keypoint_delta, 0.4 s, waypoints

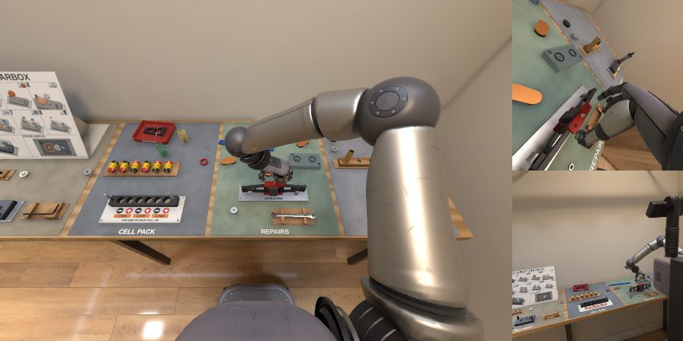R 60 520 320, 0 100 -3, 100 0 2, 45, tips 13 0 102, 13 79 104, 5 36 63, -8 34 55. Base. Head 0 56. Camera 618, 0 83 56, 100 0 0

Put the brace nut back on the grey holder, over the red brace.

R490501486530499487471500523t501519488i501482487m500500500r500500500 B500500500 E500499
